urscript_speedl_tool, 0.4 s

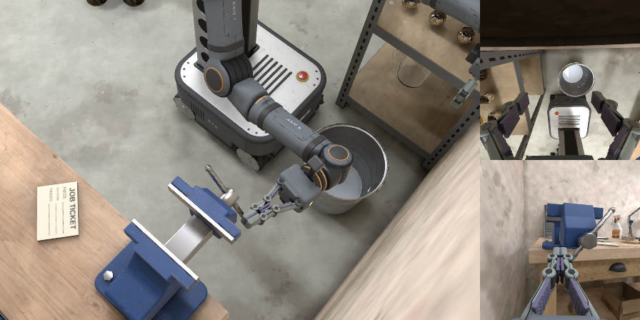R 36 897 284, -76 -27 -59, -62 0 79, 0. L 582 1081 677, 0 100 0, -66 0 -75, 106. Camera 1795, 1 91 41, 100 -2 0

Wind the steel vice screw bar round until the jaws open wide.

speedl(in_tool([0.046, 0.198, 0.050, 0.00, 0.00, 0.00]), a=5) # right
rq_move(255) # right
speedl(in_tool([0.000, 0.003, 0.000, 0.00, 0.00, 0.00]), a=5) # left
rq_move(0) # left
